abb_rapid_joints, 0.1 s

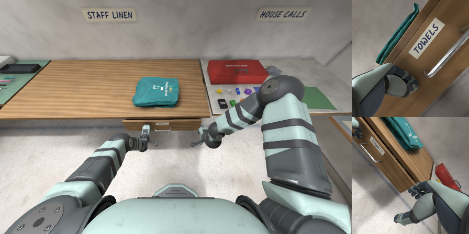R joints 109 13 26 121 29 46 0, 436 -148 852, 0 0 -100, 100 2 0, 61, tips 12 2 105, 18 76 106, 4 76 105, -11 76 102. L joints 61 3 5 48 -6 61 -9, 592 205 695, 60 2 -80, -80 -1 -60, 0, tips 13 -34 104, 18 -42 105, 4 -37 103, -10 -42 102. Torso joints 794. Base. Head 0 55. Camera 123 0 1517, 57 0 -82, 0 -100 0
T_ROB_R: MoveAbsJ [109.0,13.5,25.7,121.0,28.9,45.5,0.1], vmax, fine, tool0;
T_ROB_R: g_MoveTo 60.9;
T_ROB_R: Set_thumb [12.4,2.5,104.8];
T_ROB_R: Set_index [17.9,75.9,105.6];
T_ROB_R: Set_middle [3.6,76.1,105.5];
T_ROB_R: Set_ring [-10.6,76.5,102.1];
T_ROB_L: MoveAbsJ [60.7,2.9,4.5,47.7,-5.5,60.6,-8.6], vmax, fine, tool0;
T_ROB_L: g_MoveTo 0.0;
T_ROB_L: Set_thumb [12.8,-34.5,103.7];
T_ROB_L: Set_index [18.1,-42.3,105.2];
T_ROB_L: Set_middle [3.5,-37.3,103.4];
T_ROB_L: Set_ring [-10.4,-42.0,102.3];
Set_torso [794.1];
Set_base [0.0,0.0,0.0];
Set_head [0.0,54.9];

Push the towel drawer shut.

T_ROB_R: MoveAbsJ [109.0,13.5,25.7,120.7,28.8,45.3,-0.1], vmax, fine, tool0;
T_ROB_R: g_MoveTo 61.2;
T_ROB_R: Set_thumb [12.4,2.3,104.8];
T_ROB_R: Set_index [17.8,76.1,105.6];
T_ROB_R: Set_middle [3.6,76.3,105.5];
T_ROB_R: Set_ring [-10.6,76.7,102.1];
T_ROB_L: MoveAbsJ [59.8,2.8,4.6,43.5,-5.2,56.7,-8.3], vmax, fine, tool0;
T_ROB_L: Set_thumb [12.9,-39.2,102.9];
T_ROB_L: Set_index [17.6,-40.0,104.5];
T_ROB_L: Set_middle [2.6,-41.5,104.4];
T_ROB_L: Set_ring [-10.4,-42.2,102.4];
Set_head [0.0,54.8];
